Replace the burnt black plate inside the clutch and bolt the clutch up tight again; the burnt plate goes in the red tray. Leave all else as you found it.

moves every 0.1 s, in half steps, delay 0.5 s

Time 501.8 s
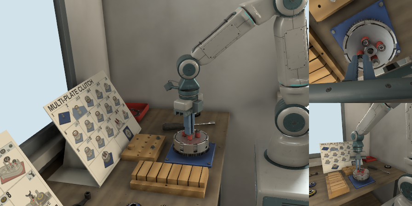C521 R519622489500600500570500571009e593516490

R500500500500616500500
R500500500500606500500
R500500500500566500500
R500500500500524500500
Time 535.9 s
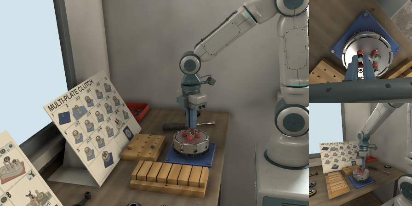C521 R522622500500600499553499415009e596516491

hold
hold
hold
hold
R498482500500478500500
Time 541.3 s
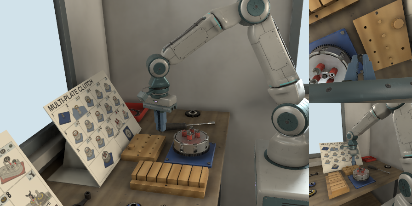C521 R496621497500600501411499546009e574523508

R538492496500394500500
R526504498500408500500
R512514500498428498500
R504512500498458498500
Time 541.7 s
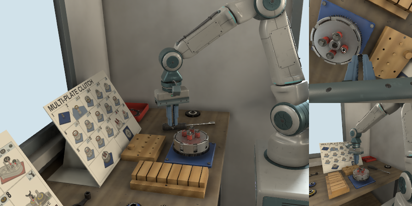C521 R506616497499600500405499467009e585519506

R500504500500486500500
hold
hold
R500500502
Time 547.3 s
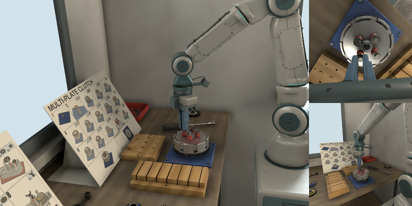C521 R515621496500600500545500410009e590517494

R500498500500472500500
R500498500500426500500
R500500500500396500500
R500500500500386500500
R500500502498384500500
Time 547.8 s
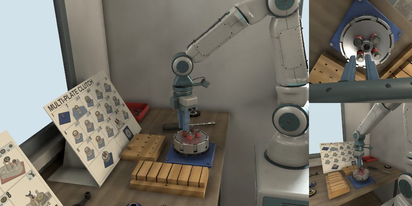C521 R515621496500600499544500410018e590517494

R502500500498382500500
R502500500500382500500
R500500500500382500500
R500500500498384500500
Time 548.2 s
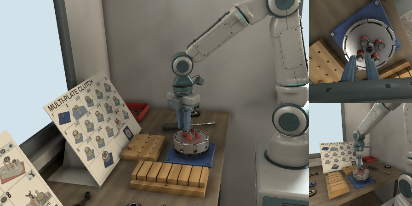C521 R515621496500600500580500439018e590517495

R500500502498384500500e500502512
R500500500500384500500
R500500502500384500500
R500500498500382500500
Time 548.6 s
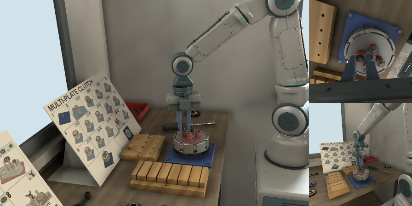C521 R515621496500600500598500522018e590517495

R500500500500382500500
R500500500500382500500
R500500500498384500500
R500500500498384500500
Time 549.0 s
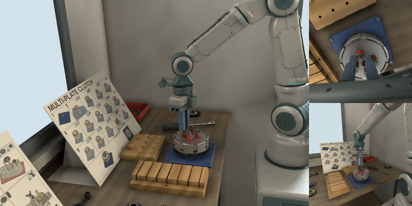C521 R515621496501600500546500589018e590517497

R500500502500384500500
R500500500500382502500
R500500500500382502500
R500500500500384500500e500500514
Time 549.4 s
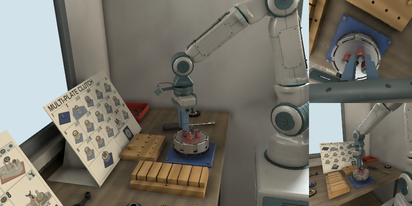C521 R515621496500600501461499592018e590517497

R500500500500384500500
R500500500498384500500
R500500500500382500500
R498500500500408502500
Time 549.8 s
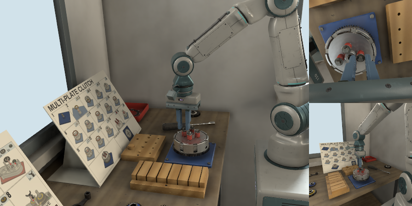C521 R515621496500600500402500519018e590517498

R500500500500456500500
R502500500500490500482
hold
hold
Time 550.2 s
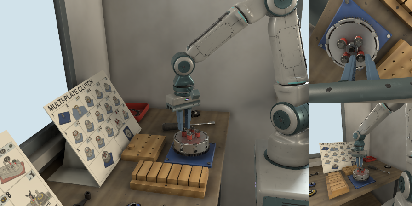C521 R515621496500600500416500446018e590517501

R500500500500500500500
R500500500500526500500
R500500500500572500500
R500500500500606500500
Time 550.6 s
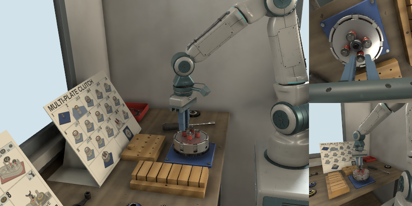C521 R515622496500600500445500417009e590518502

R500500500500616500500
R500500500500616500500
R500500502500616498500
R500500502500616498500
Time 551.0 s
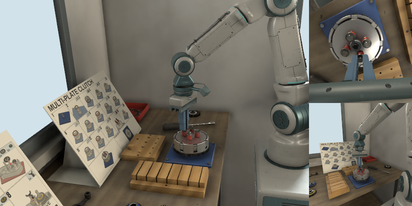C521 R515621496499600500439500421009e590518501

R500500502502618500500
R502500500502618500500
R502500500500616498500
R502500500500616498500
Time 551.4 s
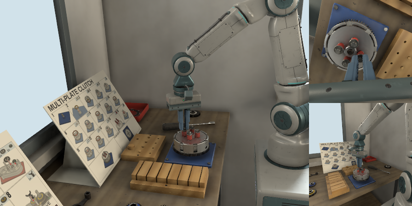C521 R515621496499600500400499491009e590517499

R500500500500616500500
R500500500500618500500
R500500500500618498500
R502502500500616498500e500502504
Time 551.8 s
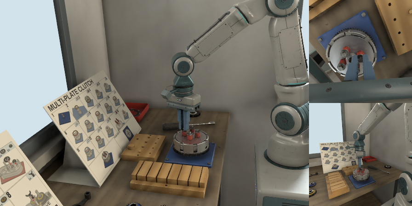C521 R515621496500600501429499571009e590517497

R502500500500616500500
R502500500500618500500
R500502500502618498500
R500502500500616498500
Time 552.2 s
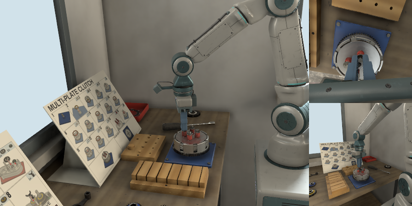C521 R515621496500600500508500600009e590517496

R500502500500616500500
R500500500502618500500
R500502500500618500500
R500502500500616500500
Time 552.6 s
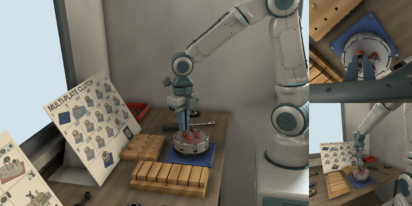C521 R515621496500600500582500558009e590517496

R500502500502616500500
R500500500502592500500
R500500500500546500500
hold
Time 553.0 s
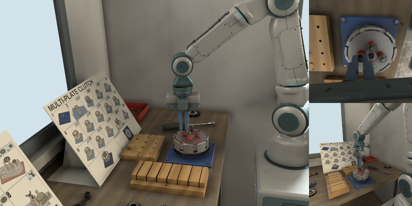C521 R515622496500600500597500475009e590517495

hold
R500500500500498500510
R500500500500500500509
R500500500500500500500
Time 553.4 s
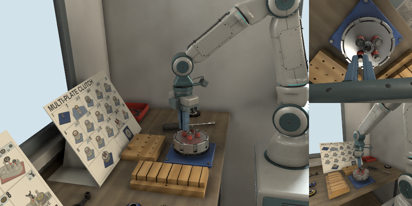C521 R515622496500600500546500411009e590517494

hold
R500500500500492500500
R500500500500452500500
R500500500500408500500
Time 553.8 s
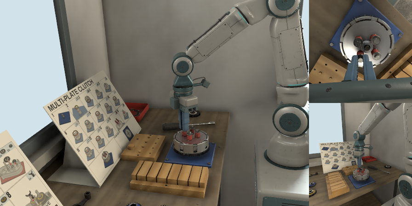C521 R515622496500600499545500411019e590517494

R500500500500386500500
R500500500498384500500
R500500500498384500500e498500512
R500500500500382500500
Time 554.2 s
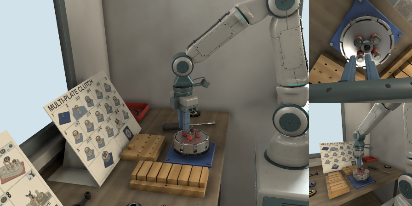C521 R515622496500600500546500411018e590517494

R500500502500382500500
R500500500500384500500
R500500500498384500500
R500500500498382500500
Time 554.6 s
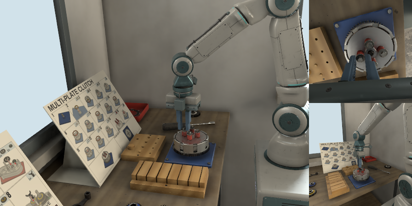C521 R515622496500600499595500468018e590517494

R500500500500382500500
R500500500500384500500
R500500500500384500500
R500500502500384500500
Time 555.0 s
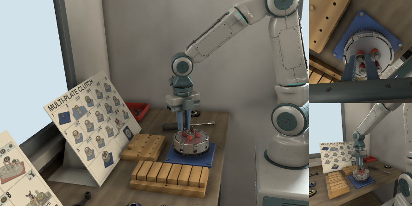C521 R515622496500600500585500552018e590517496

R500500500500382500500
R500500500500382500500
R500500500498384500500
R500500500498384500500e504500512
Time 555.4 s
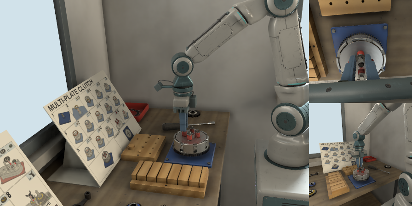C521 R515622496501600500515500599018e589517497

R500498500500384502500
R500498500500384502500
R500500498500382500500
R500500500500382500500
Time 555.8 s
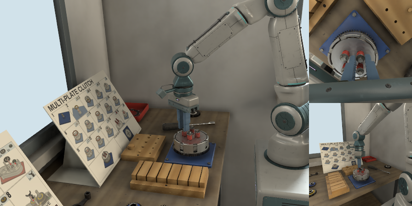C521 R515622496500600501433499575018e590517497

R500500502500384500500
R500500500500392500500e500502518
R500500500500432500500
R500500502500474500482
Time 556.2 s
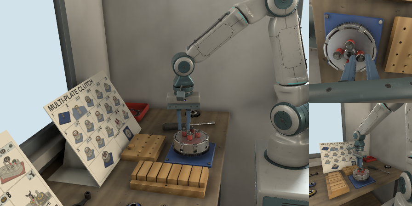C521 R515622496499600500400499498018e590517499

hold
hold
hold
R500500500500510500500
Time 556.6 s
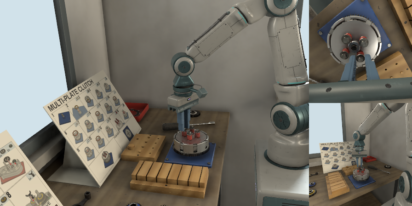C521 R515622496500600500436500423018e590518502

R500500500500550500500
R500500500500592500500
R500500500500612500500
R500500500500616500500
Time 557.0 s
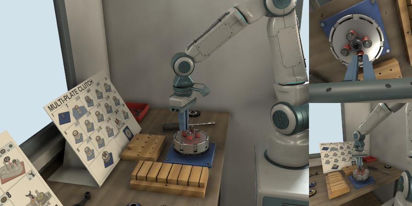C521 R515622496500600500445500416009e590518502

R500500500500616500500
R500500500500616500500
R500500500500618500500
R500500500500618500500
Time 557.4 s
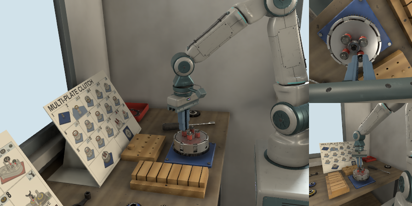C521 R515622496500600500419500441009e590518501

R500500500500616500500
R500500500500616498500
R500500500500618498500
R500500500502618500500
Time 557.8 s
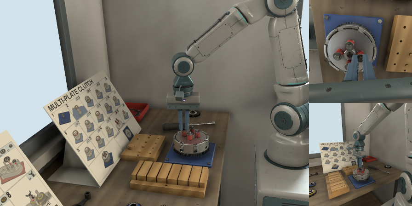C521 R515622496500600500403500523009e590517498

R500500500502616500500
R500500500500616500500
R500500500500618500500
R500500500500618500500
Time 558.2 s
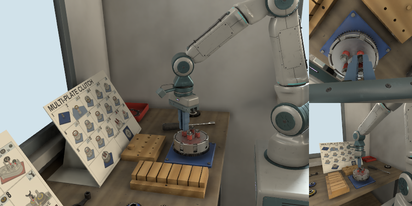C521 R515622496500600500455500589009e590517497

R500500500500616500500
R500500500500616500500e500500504
R500500500500618500500
R500502500500618500500
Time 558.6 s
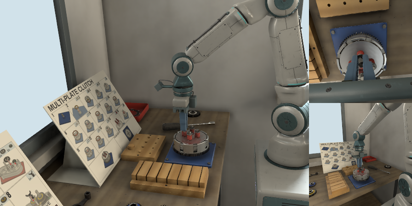C521 R515622496500600500540500592009e590517496

R500502500500616498500
R500502500500616500500
R500500500500618500500
R500500500500610500500
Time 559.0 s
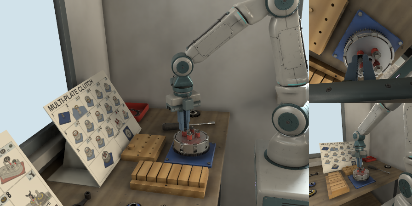C521 R515622496500600500596500529009e590517495

R500500500500568498500
R500500500500524500500
R500500500500504500500
hold
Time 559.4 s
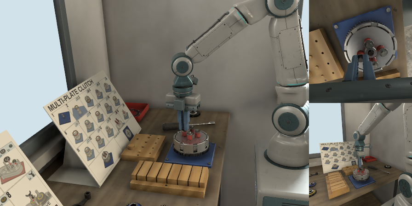C521 R515622496500600499584500445009e590517495

hold
R500500500500500500510
R500500500500500500509
hold
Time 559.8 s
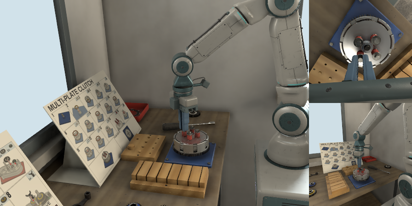C521 R515622496500600499545499411009e590517494

hold
R500500500500474500500
R500500500500428500500
R500500500500394500500
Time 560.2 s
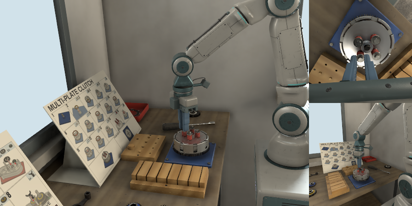C521 R515622496500600499544499410018e590517494

R500500500500384500500
R500500500500384500500
R500500500498384500500
R502500500498382500500
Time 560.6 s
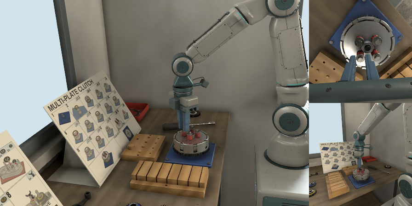C521 R515622496500600499557500418018e590517494

R500500500500382500500
R500500500500384500500e500500510
R500500500500384500500
R500500502500382500500
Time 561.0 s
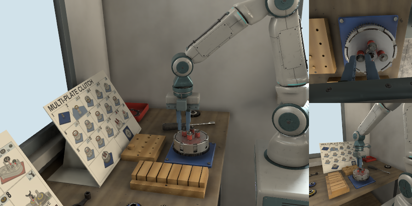C521 R515622496500600500599500489018e589517495

R500500500498382500500
R500500500498384500500
R500500500500384500500
R500500500500382500500
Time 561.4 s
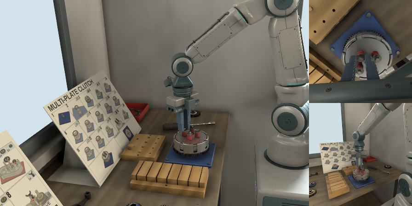C521 R515622496501600500572500569018e589517496

R500500500500382500500
R500500502500384500500
R500500500500384500500
R500500500500384500500e504502510
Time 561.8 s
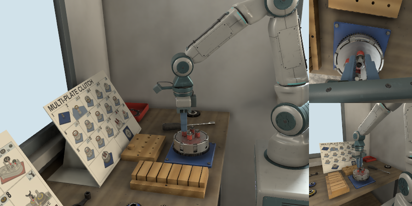C521 R515622496500600500493500600018e589517497

R500498500498382502500
R500498500498382500500
R500500500500384500500
R500500500500384500500
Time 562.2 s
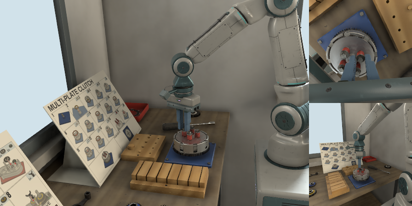C521 R515622496500600501419500559018e590517498

R500500500500384502500
R500500500500410502500e502500516
R500500500500454500500
R500500502500488500482
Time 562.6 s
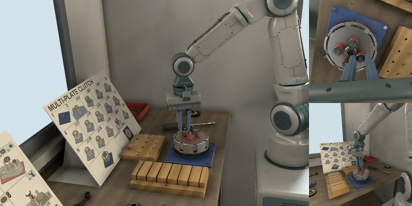C521 R515622496500600500403500476018e590518500

hold
hold
hold
R500500500500526500500
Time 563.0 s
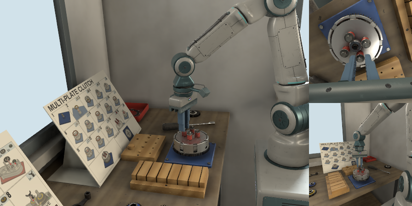C521 R515622496499600500443500418018e590518502

R500500500500570500500
R500500500500602500500
R500500500500614500500
R500500500500614500500
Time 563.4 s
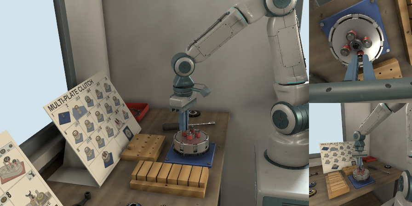C521 R515622496499600500445500417009e590518503

R500500498500614500500
R500500498500614500500
R500500500500614500500
R500500500500614500500
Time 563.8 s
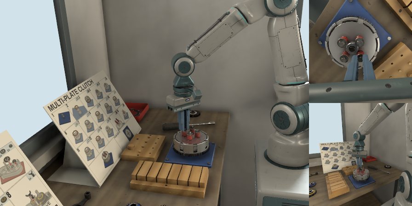C521 R515622496499600500409499458009e590518501

R500500500500616500500
R500500500500616500500
R500500500500614500500
R500500500500614500500
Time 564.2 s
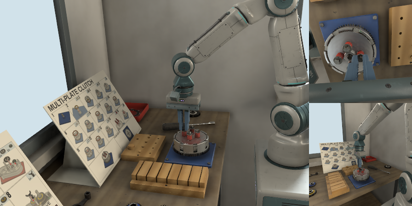C521 R515622496500600501414499550009e590517498

R500500500500614500500
R500500500500614500500
R500500500500614500500
R500500500500614500500
